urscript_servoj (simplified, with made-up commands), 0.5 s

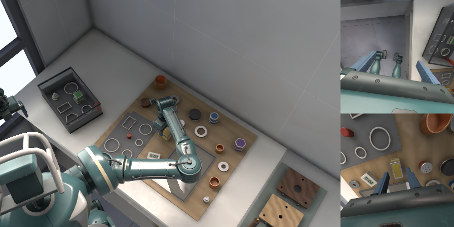R joints 85 130 -92 115 90 -83 -32, 148 -575 878, 0 0 -100, 29 -96 0, 45. L joints 108 4 -91 74 -73 95 -109, 463 -42 1028, 0 0 -100, 0 -100 0, 110. Torso joints 331. Base. Camera -497 -93 2386, 40 -31 -86, -58 -81 3
right: servoj([1.4897, 2.2753, -1.6124, 2.0111, 1.5790, -1.4542, -0.5603])
right: rq_move(151)
left: servoj([1.8843, 0.0781, -1.5830, 1.2970, -1.2728, 1.6657, -1.9099])
left: rq_move(0)
set_torso([0.331])
set_base([0.000, 0.000, 0.0000])

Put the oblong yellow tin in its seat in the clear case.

right: servoj([1.4865, 2.2662, -1.6706, 2.0085, 1.5548, -1.3981, -0.5537])
set_base([0.000, 0.000, -0.0002])
